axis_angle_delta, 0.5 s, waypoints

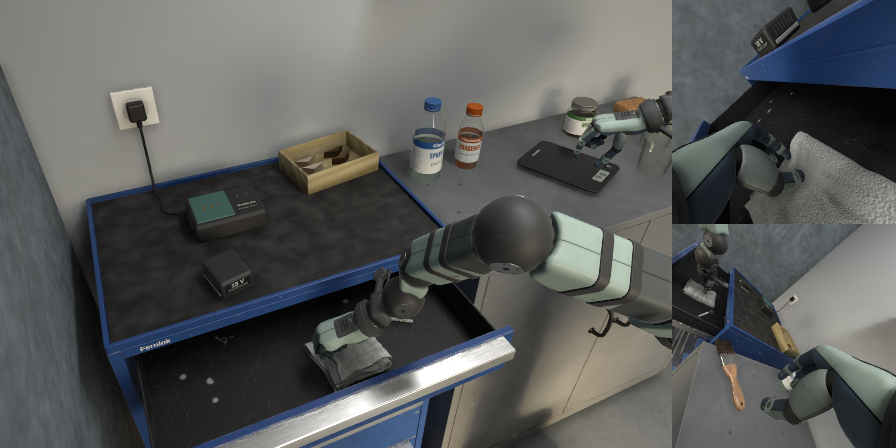R 437 -36 268, 22 22 -95, 67 67 32, 18, tips 13 18 104, 13 61 106, 5 37 63, -8 34 55. L 461 551 27, 24 3 -97, -30 -95 -10, 10, tips 13 -23 104, 13 -54 105, 5 -36 62, -8 -34 56. Camera -87 864 806, 68 -41 -61, -51 -86 0

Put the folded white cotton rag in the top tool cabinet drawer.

right position: 0.0 0.0 0.0; rotation: 0.98 -0.12 0.19 0.1; thumb: 0.0 0.0 0.0; index: 0.0 0.0 0.0; middle: 0.0 0.0 -0.1; ring: 0.0 0.0 0.0
left position: -0.2 -0.6 0.0; gripper: 0.0; thumb: 0.0 -0.7 0.0; index: 0.1 0.9 0.0; middle: 0.0 0.0 0.0; ring: 0.0 0.0 0.0
